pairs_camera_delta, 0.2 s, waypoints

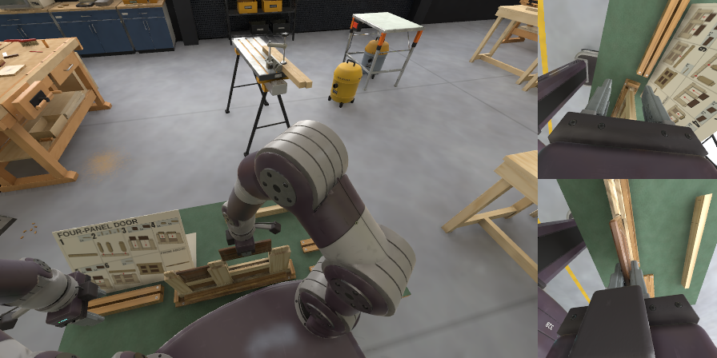R -71 217 664, -1 65 76, -22 -74 64, 14. L -446 332 555, 1 66 75, -40 -69 61, 54. Base. Camera 1703, 0 -66 -75

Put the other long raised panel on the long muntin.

R: position x=+0 y=+9 z=+9 rotation rx=-0.3 ry=-0.2 rz=+0.1 grip=-14 | L: position x=+0 y=+0 z=+0 rotation rx=-0.4 ry=-0.4 rz=+0.1 | base forward=+0 left=+0 turn_left=+0.0
